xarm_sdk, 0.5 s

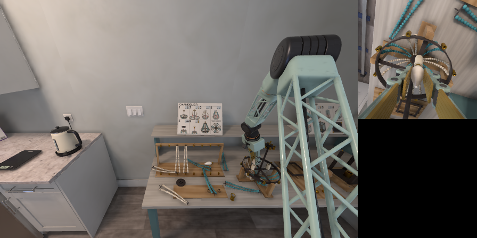R 766 -386 204, 6 -37 -93, 98 20 -2, 31. Base. Camera 72 209 881, 91 -1 -42, -1 -100 0
arm.set_servo_cartesian([765.7, -386.3, 204.2, -179.0, 22.0, 102.2])
arm.set_gripper_position(149)
base.move(0.0, 0.0, 0.0)

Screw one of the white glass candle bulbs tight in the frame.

arm.set_servo_cartesian([771.5, -388.6, 202.4, -180.5, 22.1, 52.6])
arm.set_gripper_position(131)
